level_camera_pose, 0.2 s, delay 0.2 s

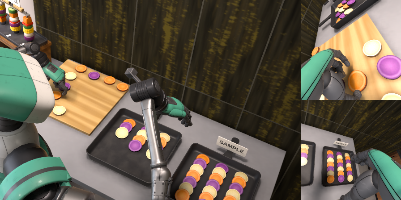R 139 882 830, 0 100 0, 85 0 53, 96, tips 15 -12 123, 21 106 124, 4 106 125, -13 107 122, -28 104 102. L -290 1233 1312, 0 100 0, -96 0 29, 41, tips 15 -9 117, 15 -85 118, 6 -43 74, -10 -40 66, -21 -39 59. Base. Camera 1278, 7 68 73, 99 -10 0
R535720458500600500585500553096t500500500i500500500m500500500r500500500l500500500 L428808578500600500404500529041t500500500i500500500m500500500r500500500l500500500 B500500500

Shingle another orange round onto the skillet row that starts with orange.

L427812578500600500404500529040t500499498i500501498m500500499
